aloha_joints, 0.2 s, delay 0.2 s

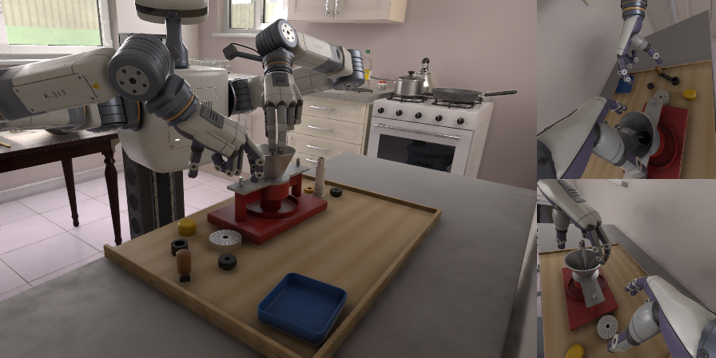R joints 107 60 -91 97 125 -68 -4, 514 -200 998, -27 25 -93, 68 73 0, 91, tips 15 -6 124, 24 99 125, 6 100 126, -10 40 66, -21 40 59. L joints 108 26 -78 112 84 -79 52, 461 -28 1019, 0 1 -100, -79 61 1, 96, tips 15 12 123, 24 -106 124, 6 -106 125, -10 -40 66, -21 -39 60. Torso joints 545. Base. Camera 1004 -589 1210, -66 67 -34, 70 71 3
[1.879, 0.458, -1.367, 1.955, 1.460, -1.373, 0.910, 1.00, 0.015, 0.012, 0.123, 0.024, -0.106, 0.124, 0.006, -0.106, 0.125, -0.010, -0.040, 0.066, -0.021, -0.039, 0.060, 1.864, 1.054, -1.582, 1.695, 2.179, -1.193, -0.064, 0.95, 0.015, -0.006, 0.124, 0.024, 0.099, 0.125, 0.006, 0.100, 0.126, -0.010, 0.040, 0.066, -0.021, 0.040, 0.059, 0.545, 0.000, 0.000, 0.000]

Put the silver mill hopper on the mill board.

[1.840, 0.468, -1.391, 1.991, 1.407, -1.349, 0.935, 0.89, 0.015, 0.001, 0.124, 0.024, -0.094, 0.125, 0.006, -0.094, 0.125, -0.010, -0.040, 0.066, -0.021, -0.039, 0.060, 1.864, 1.054, -1.582, 1.695, 2.179, -1.193, -0.063, 0.94, 0.015, -0.006, 0.124, 0.024, 0.099, 0.125, 0.006, 0.100, 0.126, -0.010, 0.040, 0.066, -0.021, 0.040, 0.059, 0.545, 0.000, 0.000, 0.000]
